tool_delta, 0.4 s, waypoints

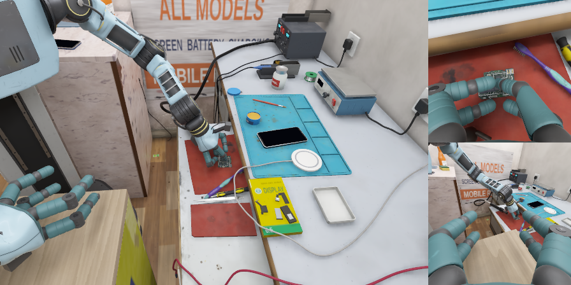R -227 351 264, 34 21 92, 94 -13 -32, 66, tips 19 -41 131, 19 42 131, -19 41 131, -19 -41 131. L 54 619 592, 55 84 -5, -10 1 -100, 0, tips 1 -2 132, 19 -13 105, -19 -13 106, -19 13 106. Camera 637, 3 68 73, 100 -4 0

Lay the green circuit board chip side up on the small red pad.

R500500500500500500499t500500500i500500500m500500500r500500500 L487540492500494500502t499508503i500500500m500500501r500500500
